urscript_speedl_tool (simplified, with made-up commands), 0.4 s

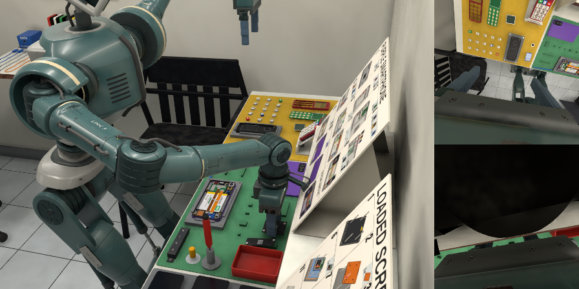R 87 738 855, 0 100 0, -30 0 -95, 48. L 70 439 1368, 0 100 0, -29 0 -96, 110. Base. Camera 759, -3 51 86, 100 7 0

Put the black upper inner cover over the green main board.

right: speedl(in_tool([-0.095, -0.061, -0.061, 0.00, 0.00, 0.00]), a=5)
right: rq_move(151)
left: speedl(in_tool([0.000, 0.000, 0.000, 0.00, 0.00, 0.00]), a=5)
left: rq_move(0)
set_base([0.000, 0.000, 0.000])
